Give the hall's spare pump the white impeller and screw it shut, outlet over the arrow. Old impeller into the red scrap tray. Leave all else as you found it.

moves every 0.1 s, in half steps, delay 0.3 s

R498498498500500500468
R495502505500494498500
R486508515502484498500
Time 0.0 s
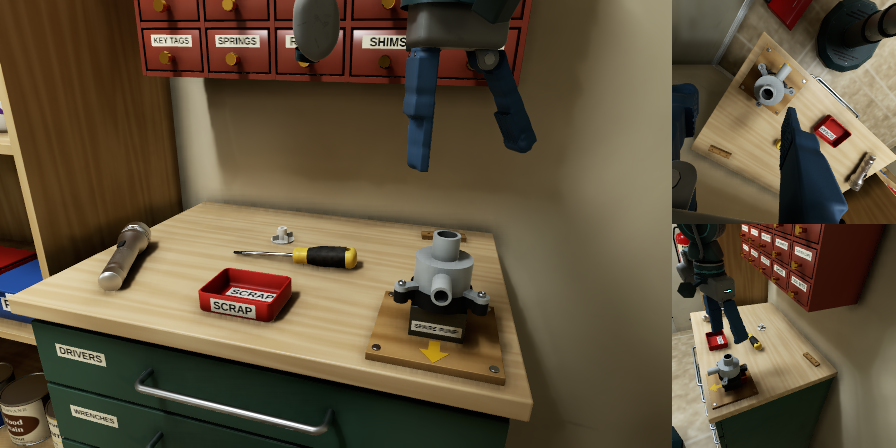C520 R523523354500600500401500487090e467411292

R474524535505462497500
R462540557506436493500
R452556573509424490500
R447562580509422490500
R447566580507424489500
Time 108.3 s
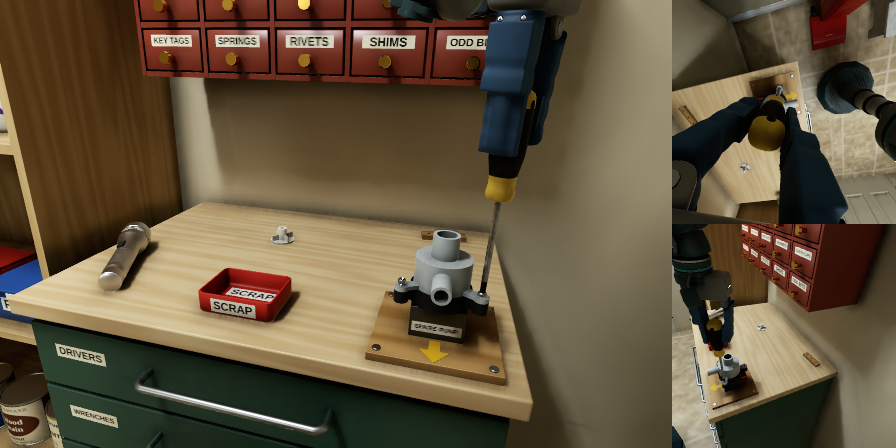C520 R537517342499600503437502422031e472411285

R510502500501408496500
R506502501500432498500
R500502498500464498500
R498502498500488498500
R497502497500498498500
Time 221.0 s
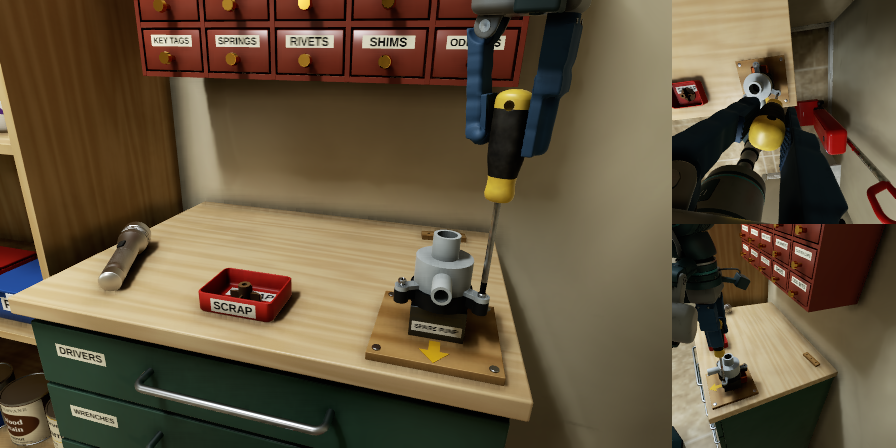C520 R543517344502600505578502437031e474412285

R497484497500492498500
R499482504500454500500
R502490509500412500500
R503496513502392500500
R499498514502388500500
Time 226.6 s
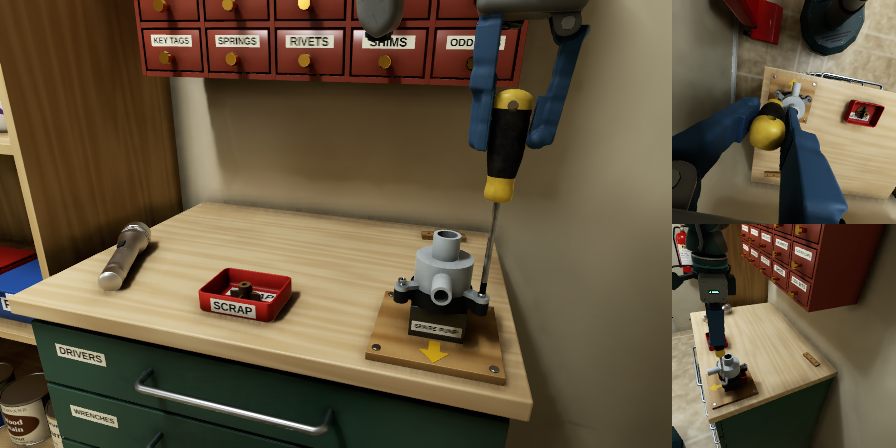C520 R536517347499600494407502537031e472414291

R500502502502522500500
R501502504500544500500
R501500504500554500500
R502500502502550498500
R500500498502534498500
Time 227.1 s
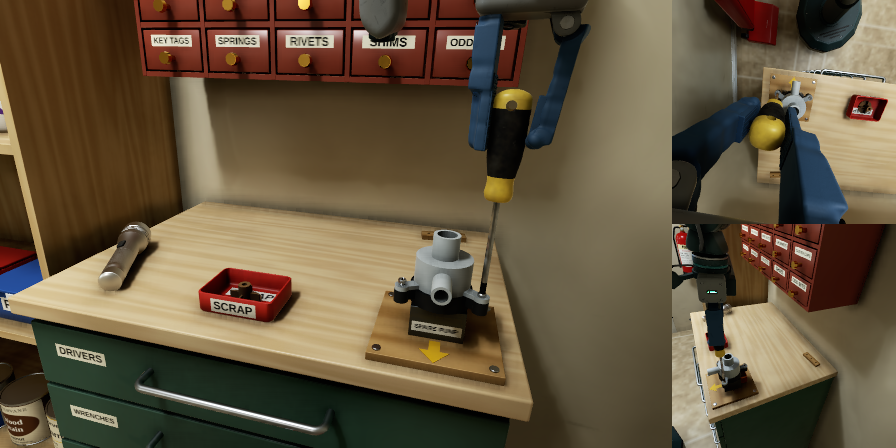C520 R536517347499600494411502546031e473414291

R498500498
hold
hold
hold
R497498495502494500500
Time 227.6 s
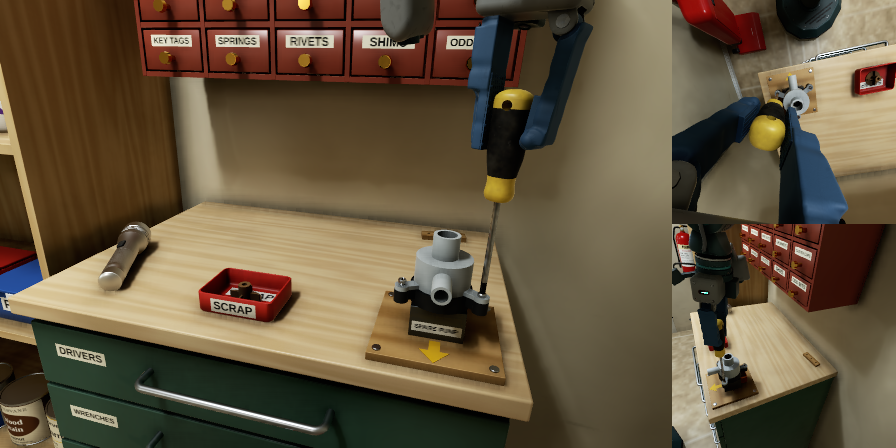C520 R536517348497600495427502568031e474415291

R497496493502486500500
R497490495
R497484497500496498500
R497482497
R498486498500492500500
R506492499502452500500
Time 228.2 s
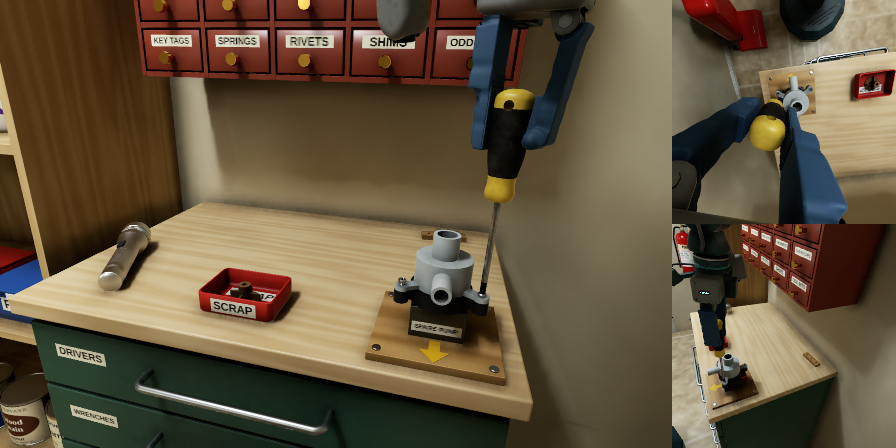C520 R536516348497600495423501564031e473415291

R514496501504410499500
R516496504505390495500
R513496505506386493500
R508498508506386491500
R506498512506386491500
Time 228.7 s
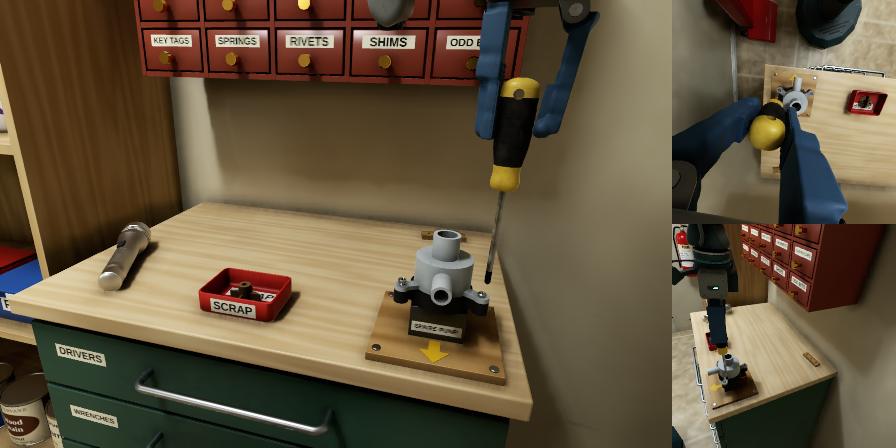C520 R538514348499600496406501534031e473414290

R501498515507386489500
R496500516505386487500
R492498517503386486500
R488496518501386486500
R483496519499384485500
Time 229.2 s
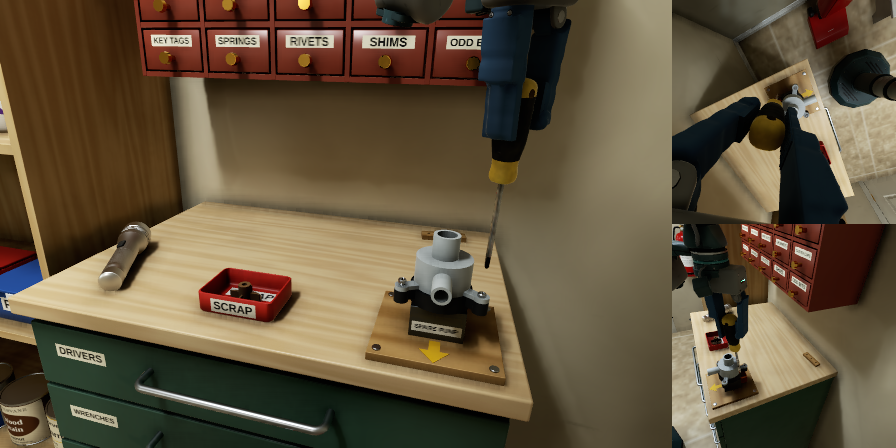C520 R540515351507600505423508436031e471412288

R479496518497388487500
R482496514498408489500
R486496509500430492500
R491496502499462496500
R495496497500486498500
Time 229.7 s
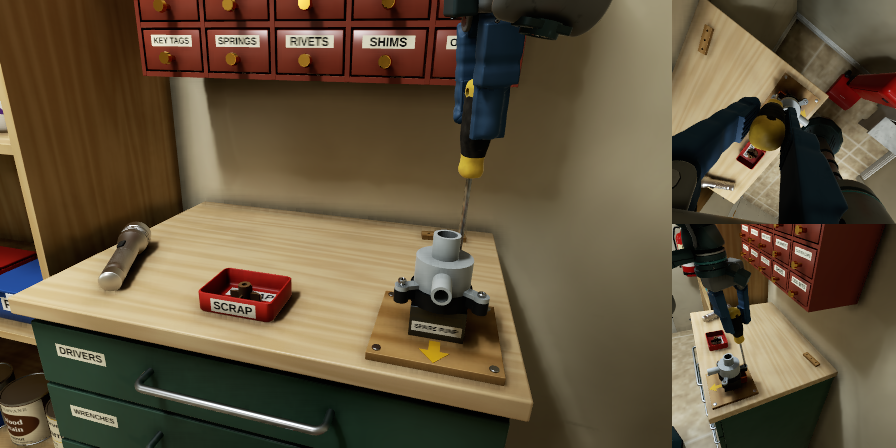C520 R537515357508599514518512402031e469410288

hold
hold
R498496498500500500500
hold
hold
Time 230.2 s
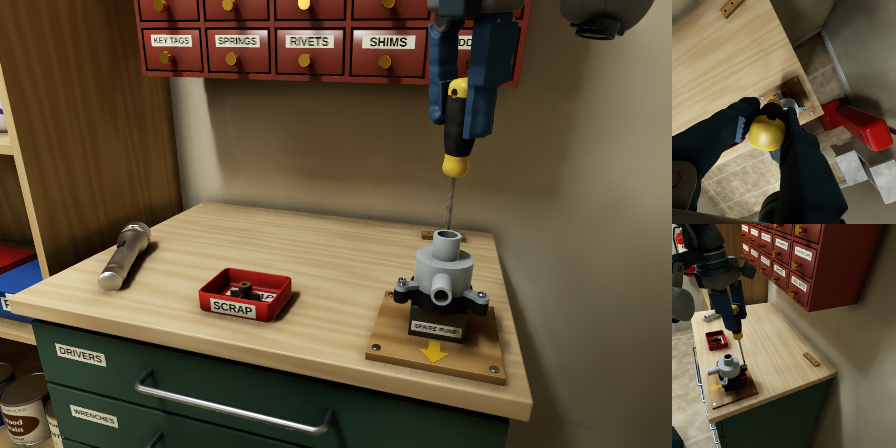C520 R535515358507598516549510413031e469410288

hold
R497500497
R497502497
R497506497
R497508497500506500500
R491506494501546506500
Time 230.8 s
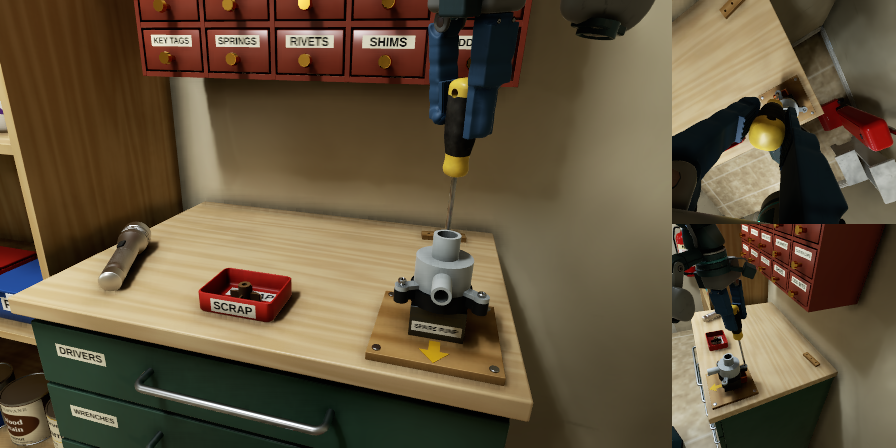C520 R535515358507599516549510413031e469410288

R482504490504592511500
R479504491503614515500
R478502497502618517500
R481502502502618519500
R480502506504618517500
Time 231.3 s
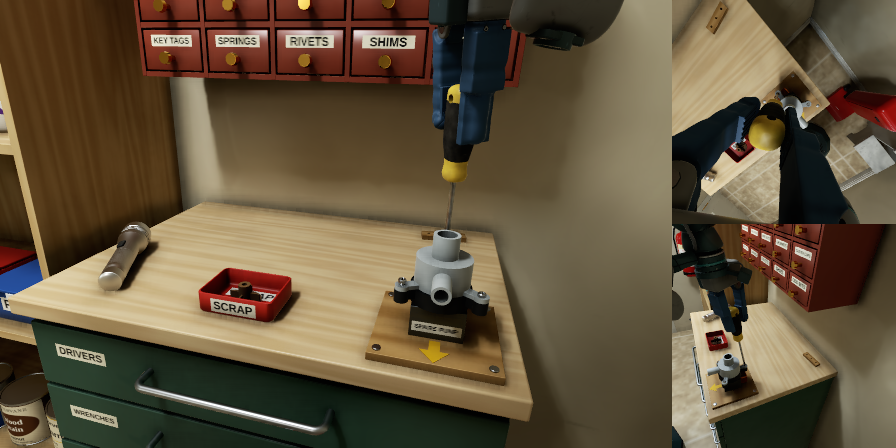C520 R534516358509598515518513402031e467410288

R484502509506618518500
R487500511507618516500
R491500514507618516500
R494498515507618516500
R499498514507616514500
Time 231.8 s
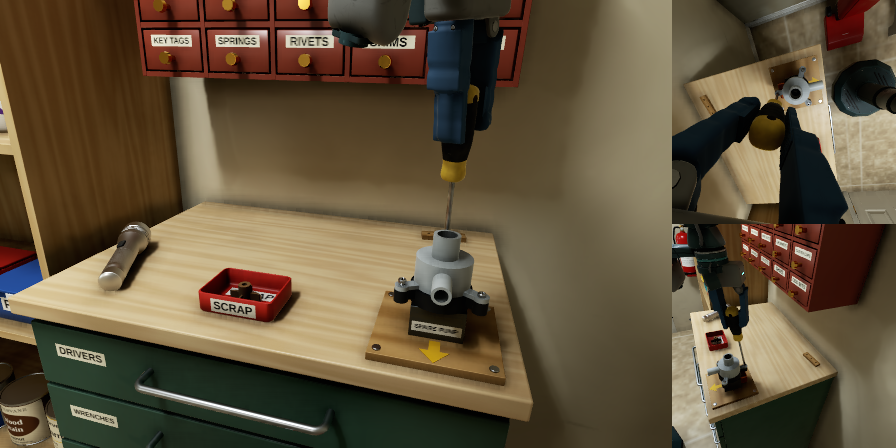C520 R530516359508599507415511448031e466411291

R501498515507618514500
R505498513507618514500
R509498512508618512500
R512498509506618512500
R513498505506618512500
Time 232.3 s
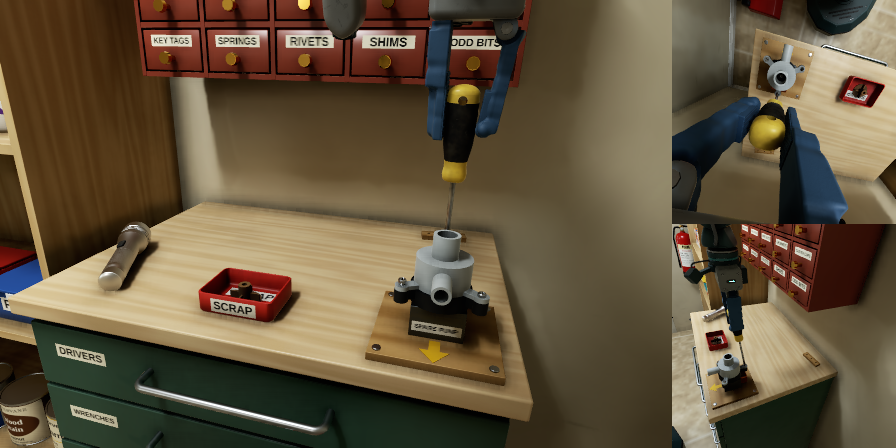C520 R529516363502600505409500541031e469414294

R516500502506618512500
R517500498504618511500
R516500493504618511500
R514500491504620511500
R513500487502620511500
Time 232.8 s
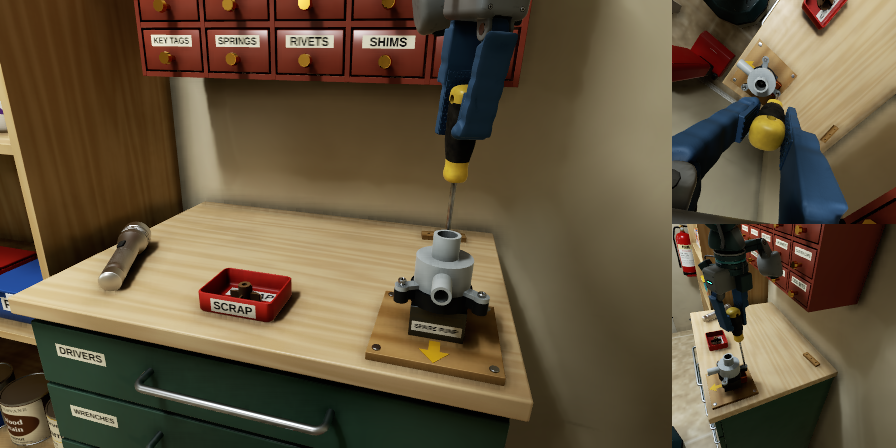C520 R532516365497599510493490599031e473417295

R512502484502618511500
R508502481501618513500
R503502480499618512500
R499502479499616512500
R496502481499612512500
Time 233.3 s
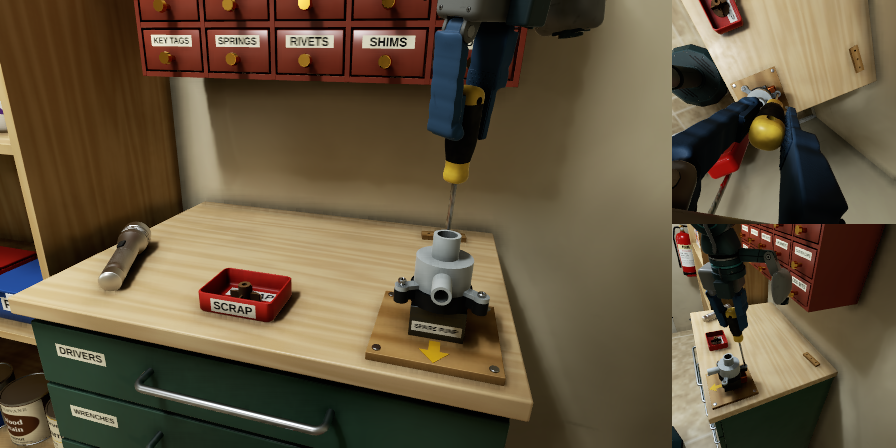C520 R536516364498599517585493552031e474416292

R495502485499596512500
R494500490498572510500
R495500495499540506500
hold
hold
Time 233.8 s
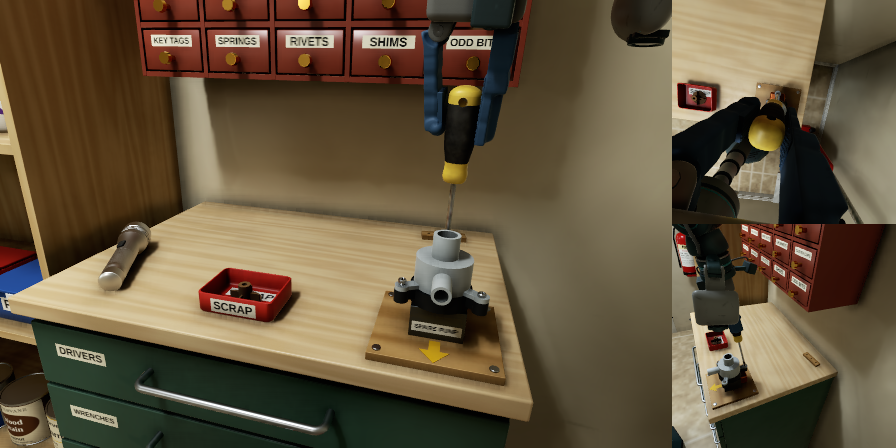C520 R537517360504598519589505454031e471412289

hold
hold
R497492497
R497484497500492498500
R500482502499454494500
R500486508498414489500
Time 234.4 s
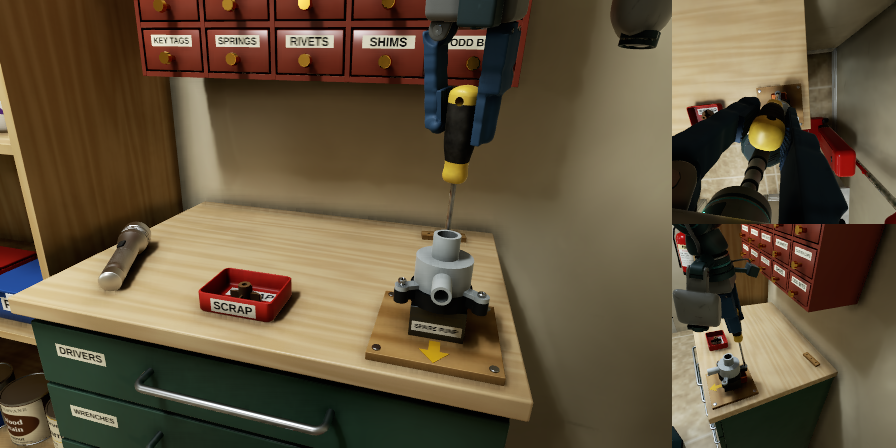C520 R537516359505598517579507439031e470412289

R501494513497392487500
R497496514497390487500
R493496513499390487500
R491494512499390485500
R488494508499390485500
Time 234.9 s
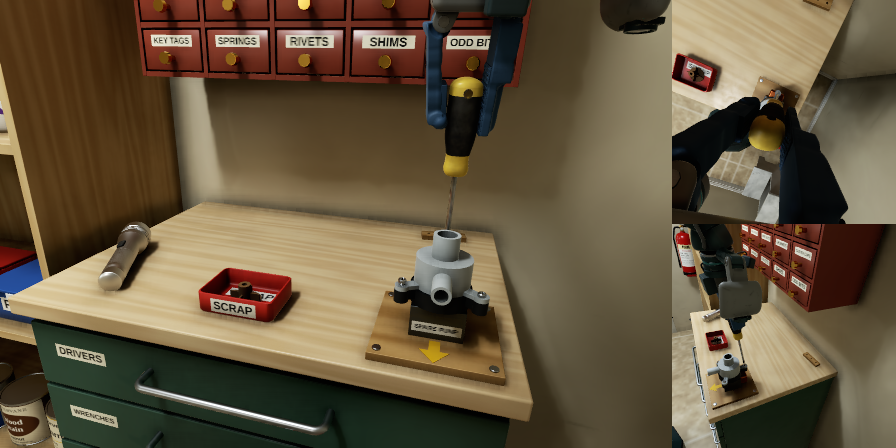C520 R537514362502599517600499497031e472413290

R486496507497390487500
R485496503497388487500
R484496500497388487500
R482496498499390487500
R482496496497390487500
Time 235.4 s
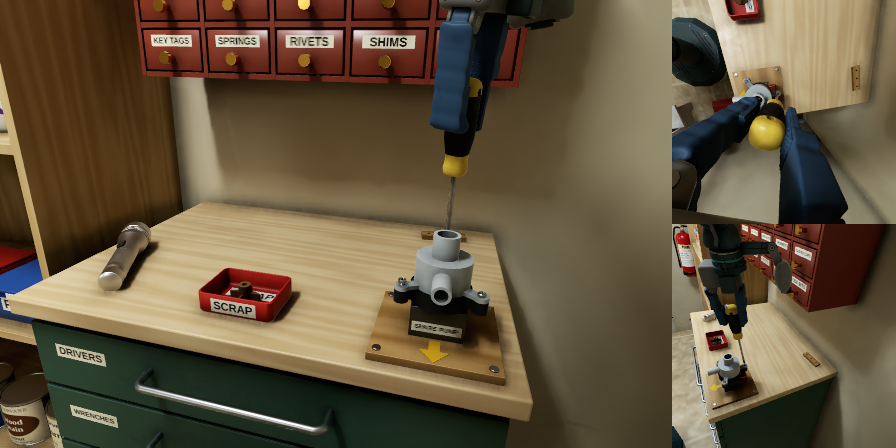C520 R534514365498599513555490583031e473416293

R485498493497390487500
R486498491497388487500
R487498487496388489500
R489498483495390487500
R491498484495390487500
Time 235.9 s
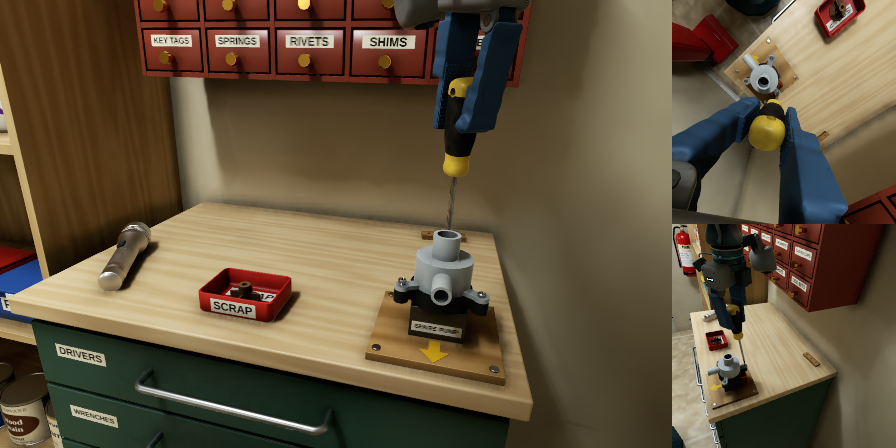C520 R530514364499600508448493585031e470415294

R494498482497390487500
R498498483497390487500
R503498480497388487500
R506498483495388487500
R507498485495390487500
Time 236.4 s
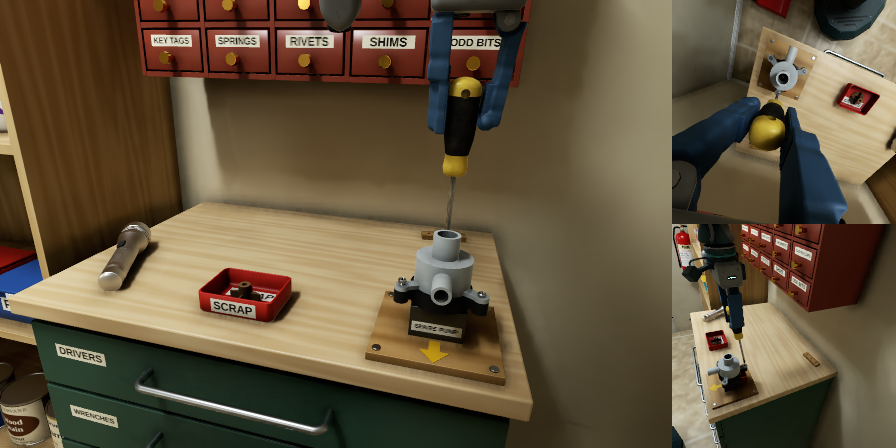C520 R529515361504600506401503510031e467412293

R507498487497390487500
R509496490497392487500
R510496492496410489500
R509496496498432491500
R505496497499462494500
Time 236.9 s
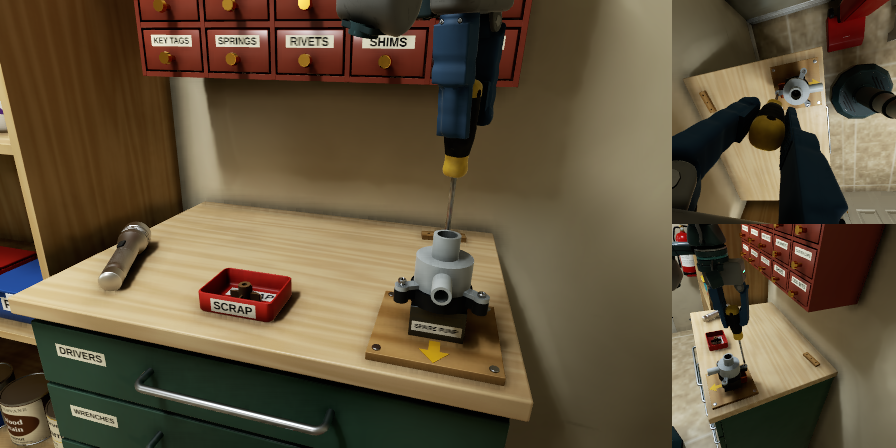C520 R531515358508599509440512421031e466410289

R499496496501486496500
hold
hold
hold
R498500498
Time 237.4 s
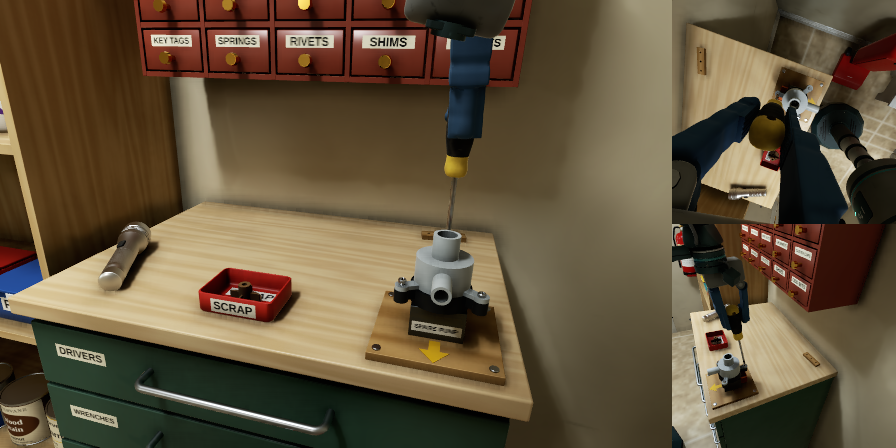C520 R533515357510599512478514403031e466409288

R497504497500498500500
R497508497
R496508499502508502500
R490504500503546507500
R481502502504586511500
R480502506503606513500
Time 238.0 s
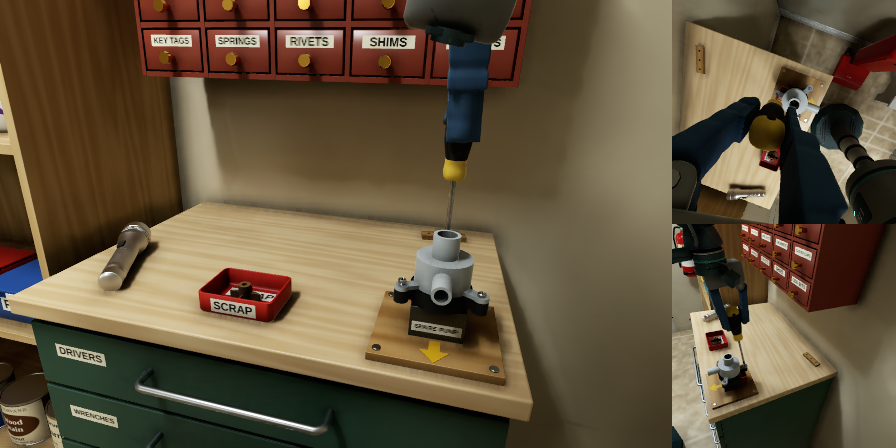C520 R533516357510599512479513403031e467409288

R484502509505612515500
R489500512505612515500
R491498512505612515500
R495498513507612514500
R497498514507612514500
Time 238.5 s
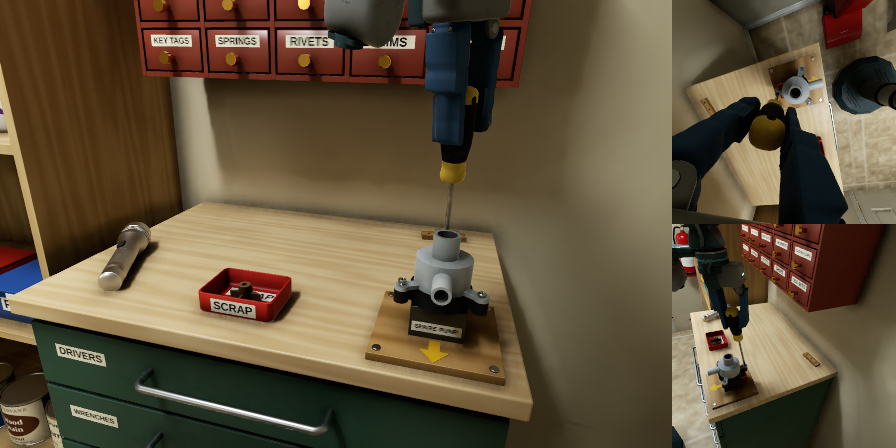C520 R530517359509599507419512442031e466410291

R501498513507610514500
R505498513508610512500
R508498510506612512500
R510498509506612512500
R513498505506612512500
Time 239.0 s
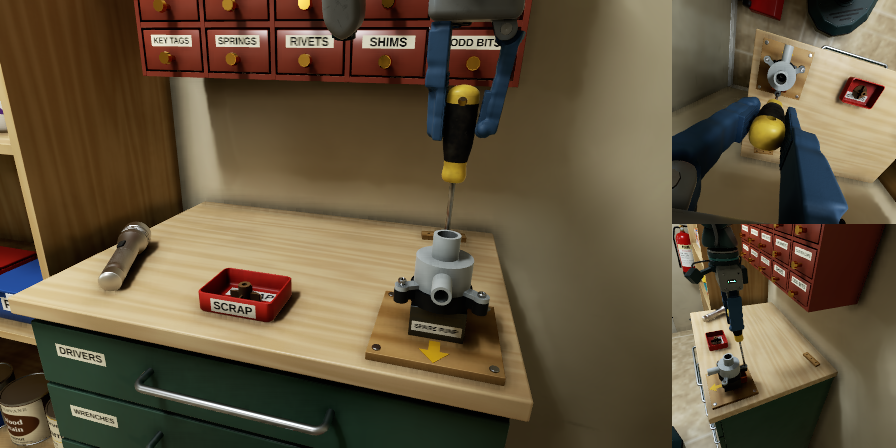C520 R529516363502600504408500539031e469414294

R516500504506612512500
R516500500504612509500
R515500497504614509500
R514500493504614509500
R515500489504612511500
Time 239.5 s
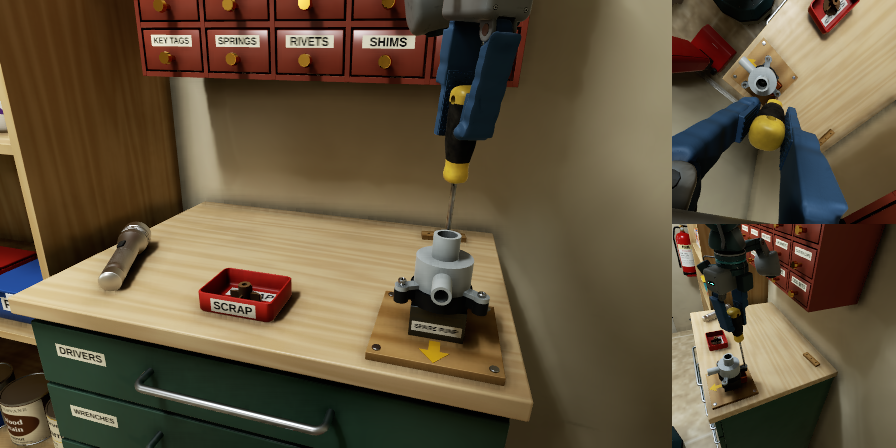C520 R532516365496600509485491598031e473417295

R511502486502612511500
R510502484502612511500
R506502483500612510500
R503502480501612513500
R499502479499612512500
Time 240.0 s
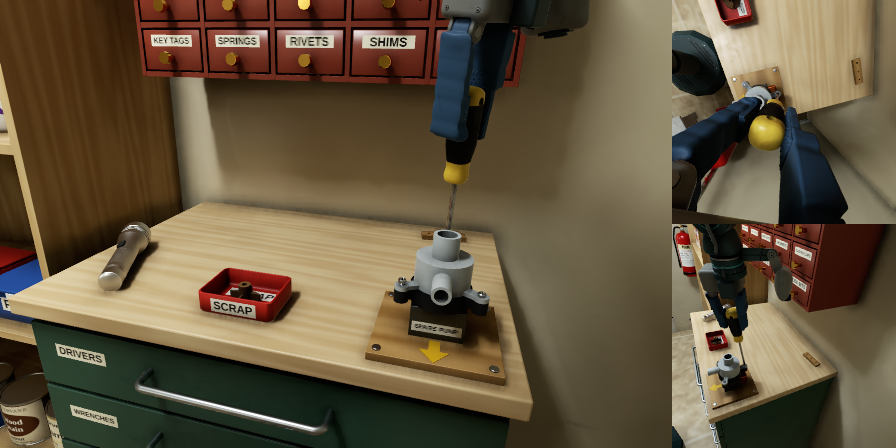C520 R536516364497599516577492563031e474416292

R496502481499608512500
R495502487500590510500
R496500491500568508500
R497500495499538506500
hold
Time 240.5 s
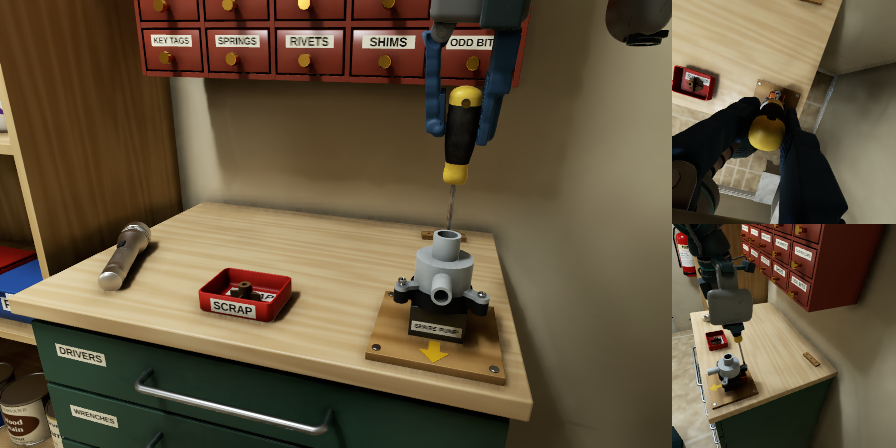C520 R537517360504598519595503468031e471412289

hold
hold
hold
R497492497
R496484499500492498500
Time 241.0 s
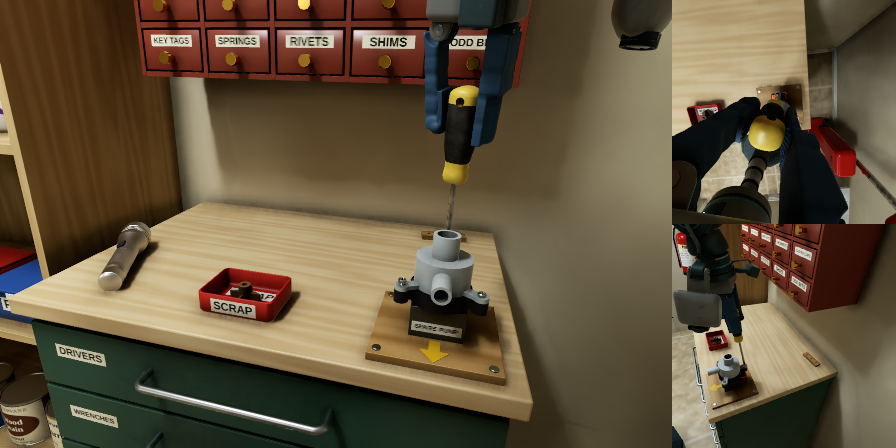C520 R537517359505598517579507439031e471412289

R497482503499454494500
R500488508498414489500
R501494513497392487500
R499496512497390487500
R493494511499390485500
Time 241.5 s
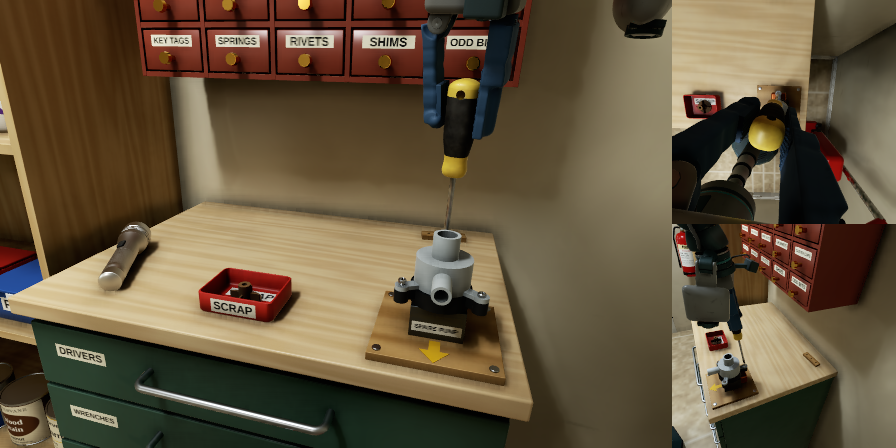C520 R536515360504598518591504458031e470411288

R490494510499390485500
R488494509499390487500
R486496507497390487500
R487496505497390487500
R484496500497388487500
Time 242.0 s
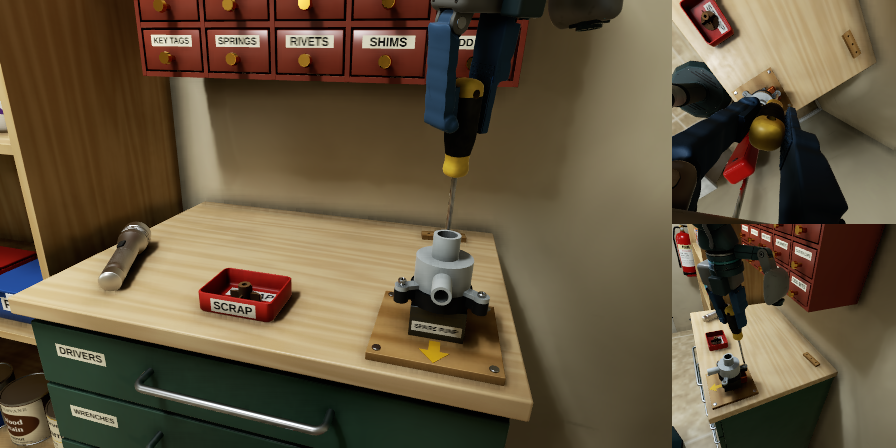C520 R536514364499599516583492555031e472415291

R482496498497388487500
R482498496497390487500
R483498492497390487500
R486498489496388489500
R489498487496388489500
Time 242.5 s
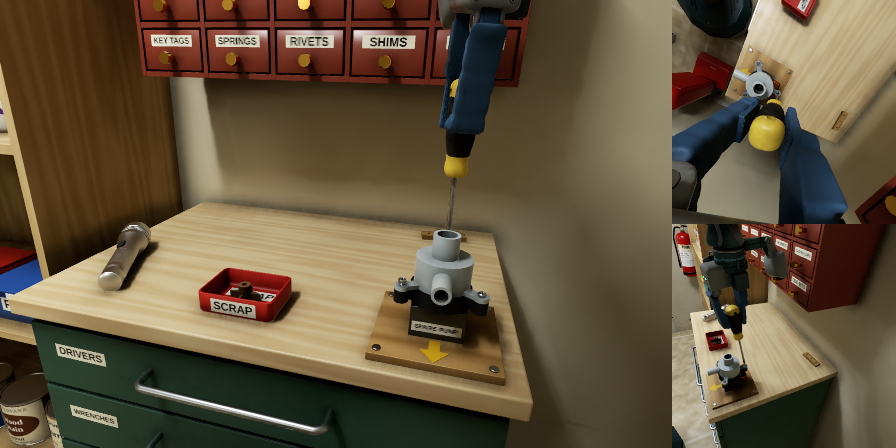C520 R532514365498599510496490599031e472416294

R489498485497390487500
R491498484497390487500
R494498482495390487500
R498498483497390487500
R500498482497388487500
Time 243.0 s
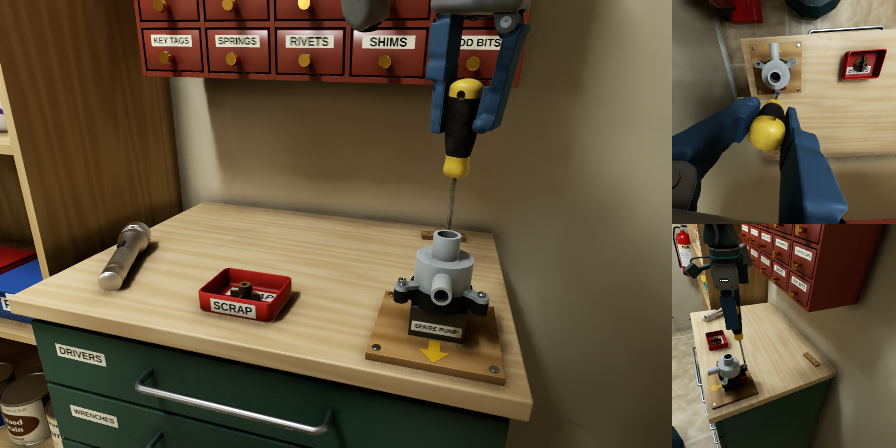C520 R529515363502600506413498549031e469414294

R504498482497388487500
R507496485495390487500
R509498488495390487500
R510498490497392487500
R508496492498410489500
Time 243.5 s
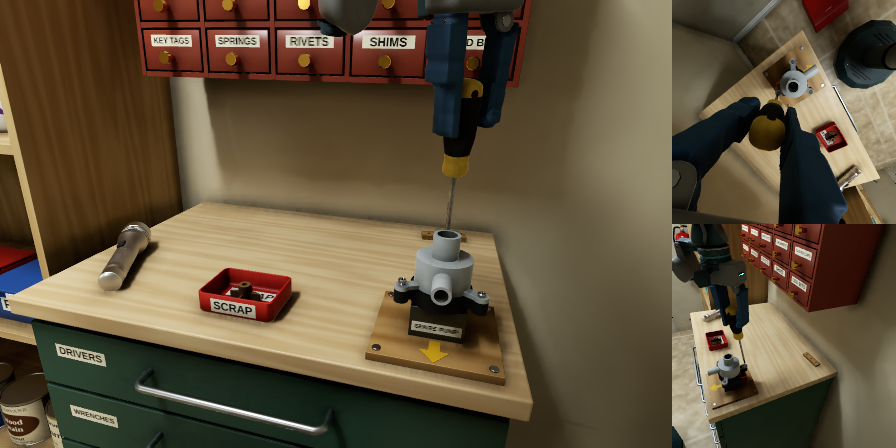C520 R530515359507599507413510451031e466411291

R508496494498432489500
R503496495499462494500
R499496496500486498500
R498496498
hold
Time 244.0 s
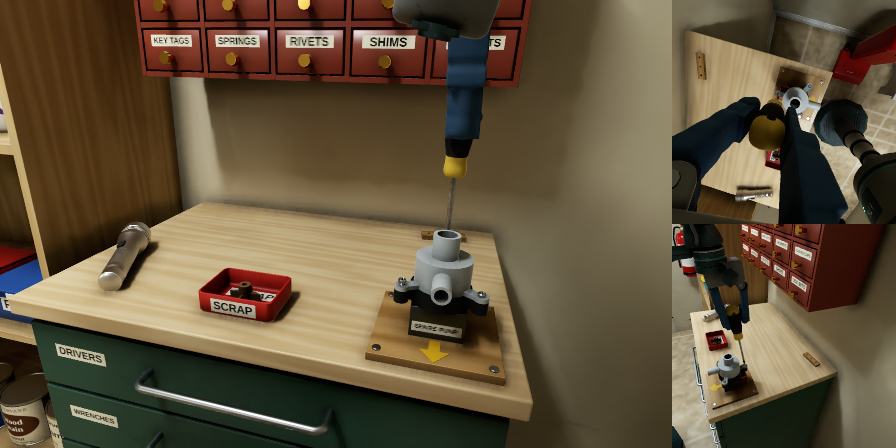C520 R533515357510599511476513404031e466409288

hold
R497500497
R496502499500498500500
R496506499
R497508497500508500500
R490504498503546505500
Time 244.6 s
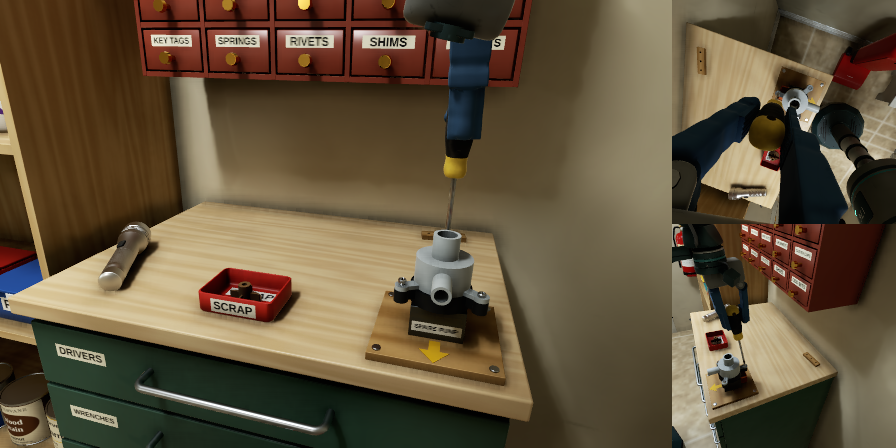C520 R533516357509599512478514403031e466409288

R483502502504586511500
R482502506503606513500
R484502509505612515500
R488500509507612516500
R491498512507612516500
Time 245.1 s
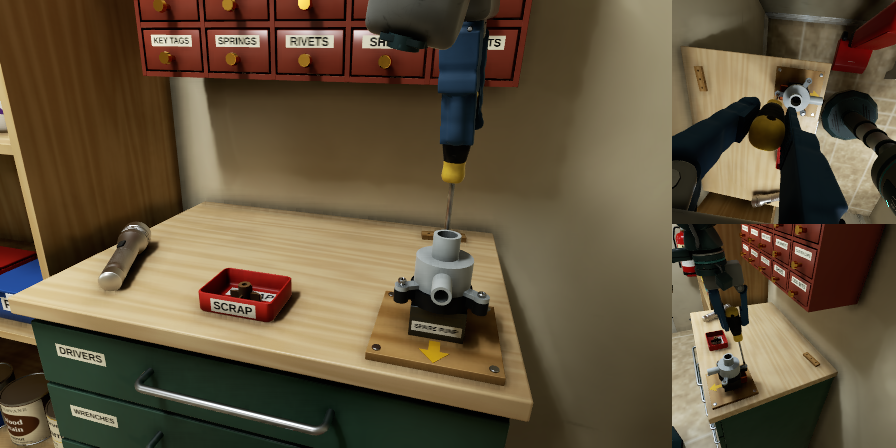C520 R531517358510599510449514415031e466410289

R495498513507610516500
R499498514507610514500
R501498515507612514500
R505498513506612512500
R508498512506612512500
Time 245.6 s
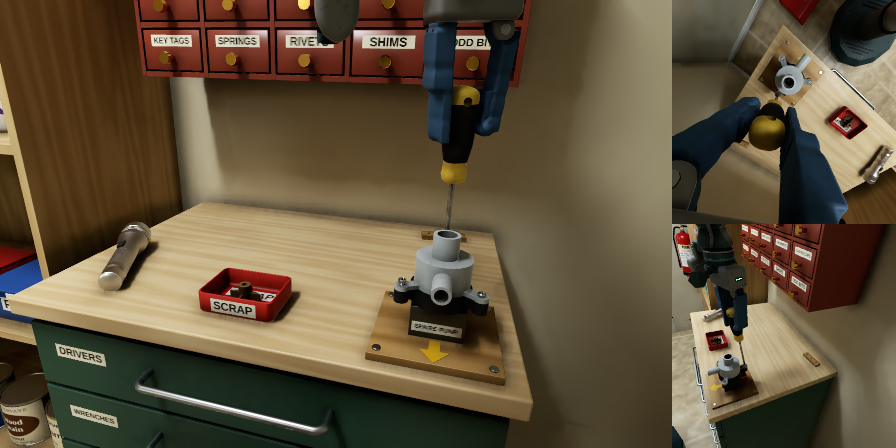C520 R529517362504600504400504509031e468414294

R510498509508612512500
R513498505508612510500
R514500503506612510500
R516500500504612511500
R517500496504612511500
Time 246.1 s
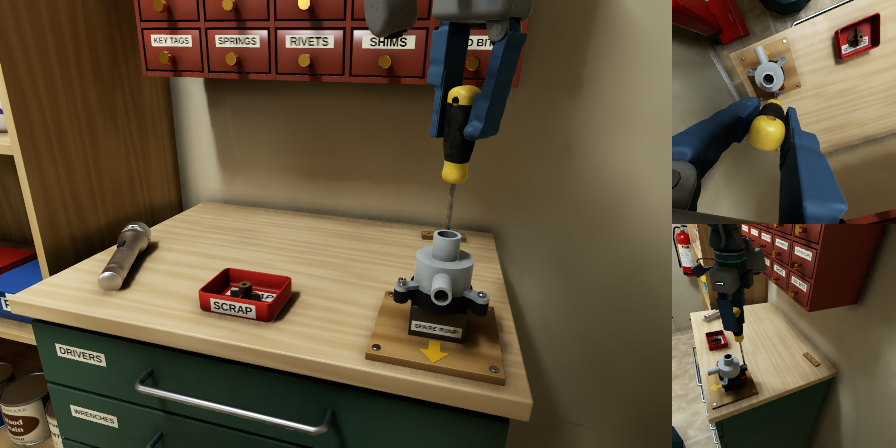C520 R531516365497600507456493589031e472417295

R516500491504612509500
R513500489502612509500
R511502486502612509500
R510502484502612511500
R506502483502612511500
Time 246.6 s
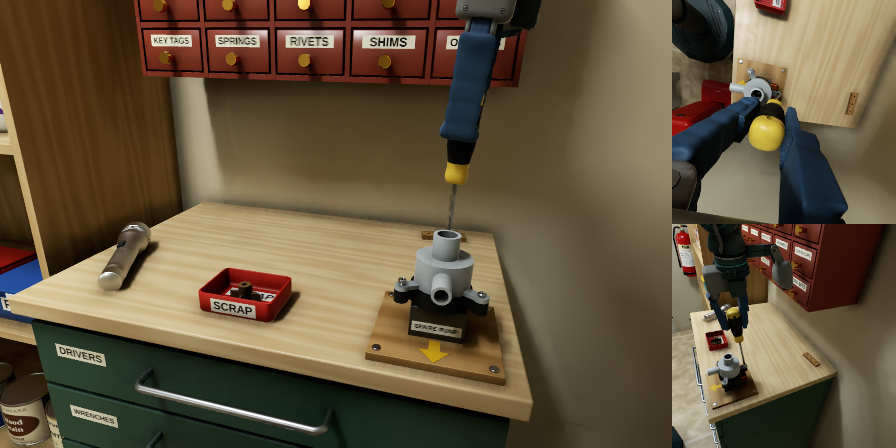C520 R535516365495599513545490589031e474417294

R502502482499612512500
R498502481499612512500
R496502481501608513500
R495502485500590510500
R496500491498568508500
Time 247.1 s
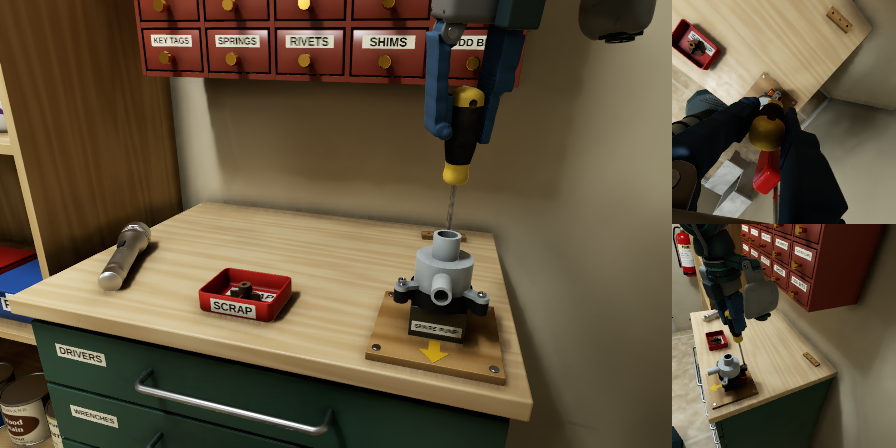C520 R537517362501598519600498507031e473414290

R497500497499538506500
R497500497
hold
hold
hold
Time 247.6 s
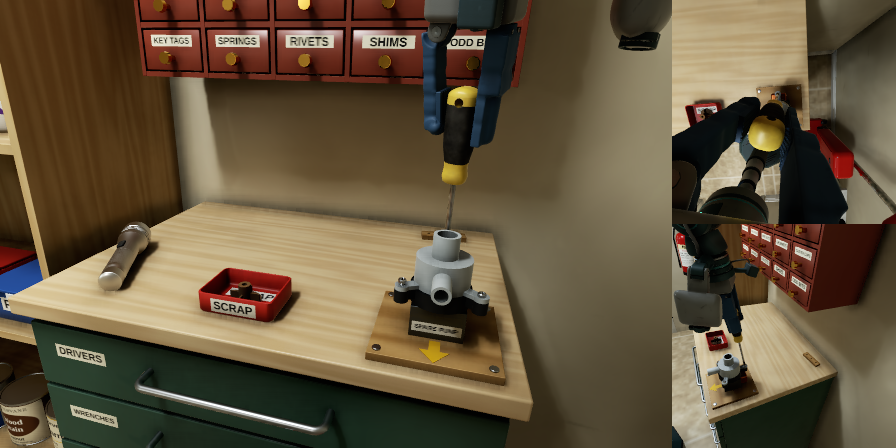C520 R537517359505598518580507440031e471412289

R496490499
R498484500498492498500
R499482504499454494500
R500488508498412489500
R500494510497392487500
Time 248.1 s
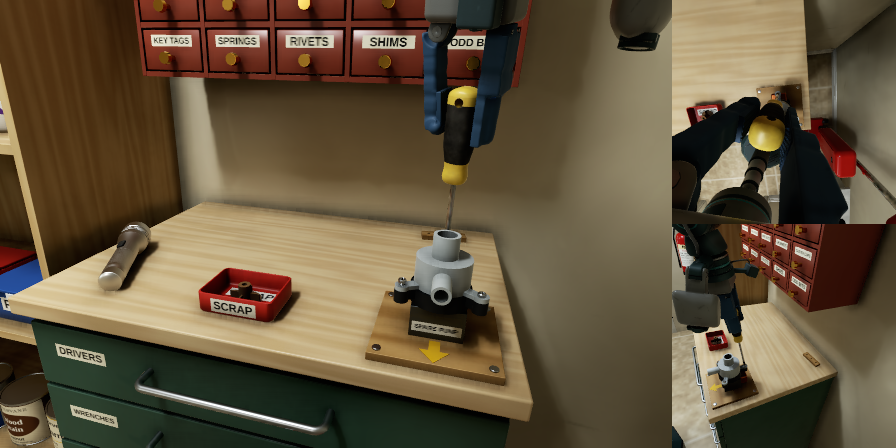C520 R536517359505598518579507439031e470412289

R499494512497390487500
R493496513499390487500
R491494510499390487500
R488494509499390487500
R486496507499390487500
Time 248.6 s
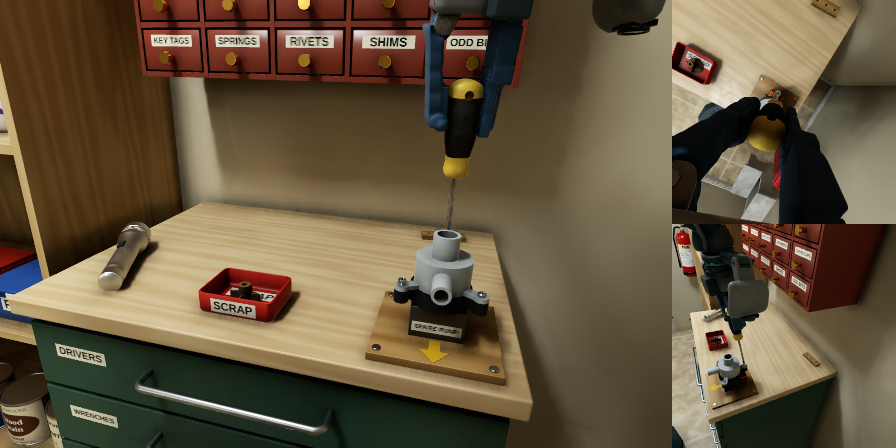C520 R537515362501599517600498507031e472414290

R485498505497390487500
R484496500497388487500
R484496498497388487500
R483496494497390487500
R483498492497390487500
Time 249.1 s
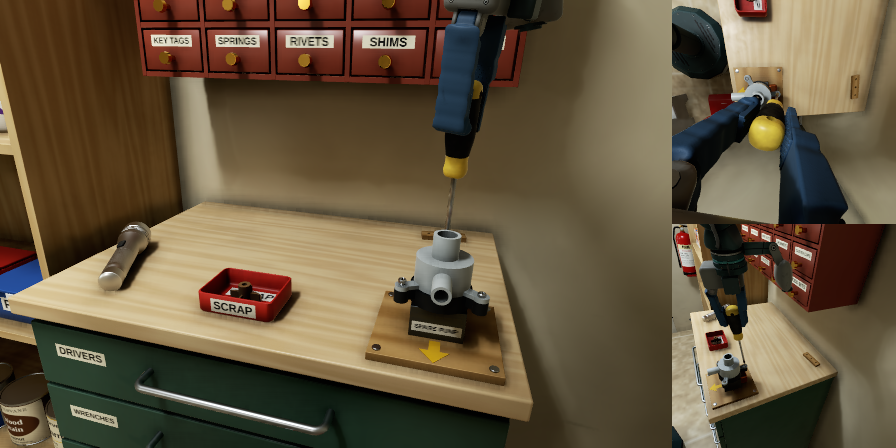C520 R534515365497599512537490592031e473416294

R484498488497388487500
R489498487497388487500
R489498485497390487500
R491498484496390489500
R494498482495390487500
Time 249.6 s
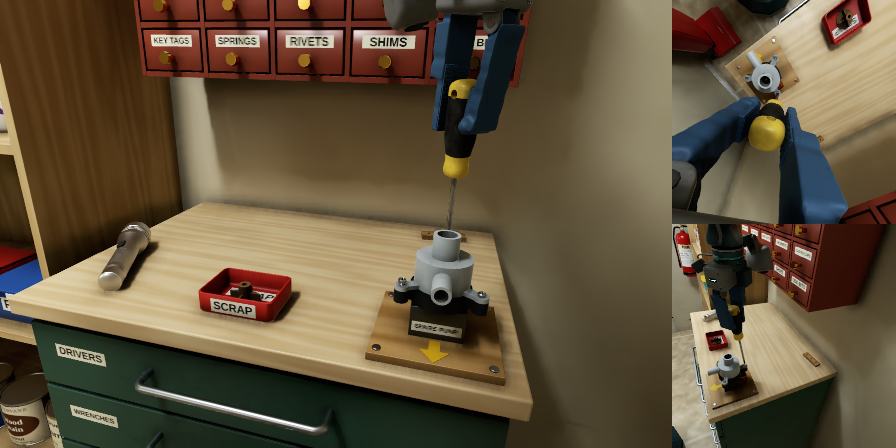C520 R530515364499600507439494579031e470415294

R500498484497390487500
R502498482497388487500
R504498482497388487500
R506496485495390487500
R507498487495390487500
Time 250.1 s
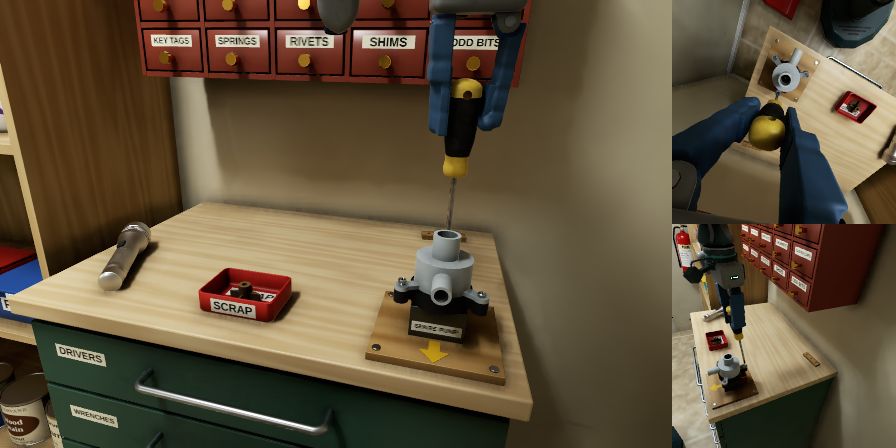C520 R529515361505600506400505500031e467412292

R510498490497392487500
R510496492498410489500
R508494494498432489500
R503496497499462494500
hold
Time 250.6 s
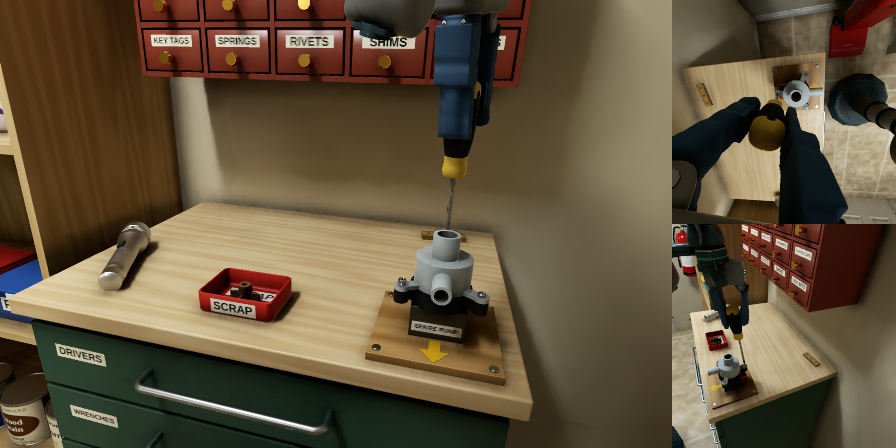C520 R531516358509599509448513415031e466410289

R498498498500498500500
R498496498
hold
hold
R497500497
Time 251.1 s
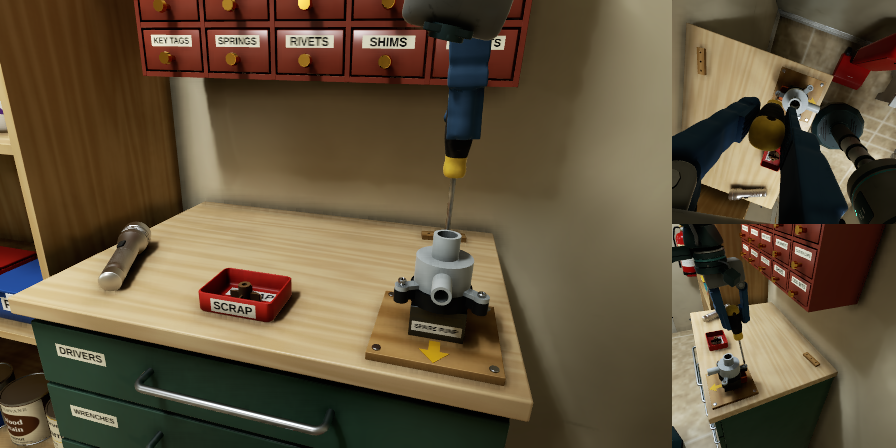C520 R533515358510599512478513403031e466409288

R497504497
R497506497
R497506497502506500500
R490504498503544505500
R484502500504586511500
R482502506503608513500
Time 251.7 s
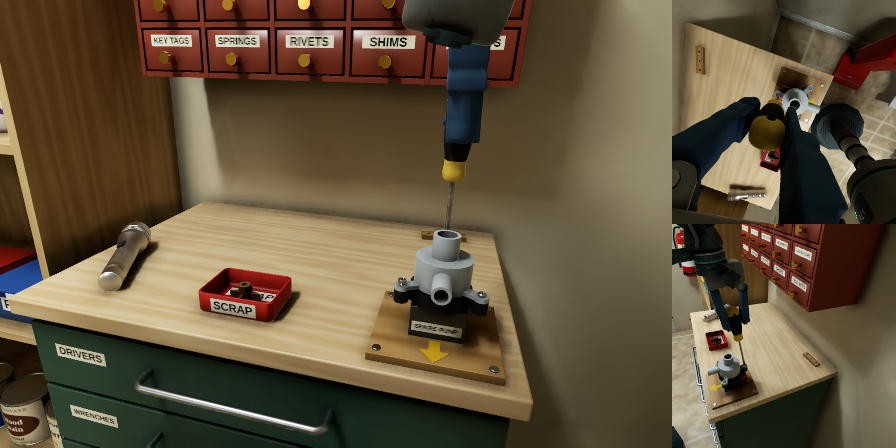C520 R533517358510599512478514403031e467410289

R484500509505612515500
R487498511505610515500
R491498512505610515500
R495498513507610514500
R497498514507612514500
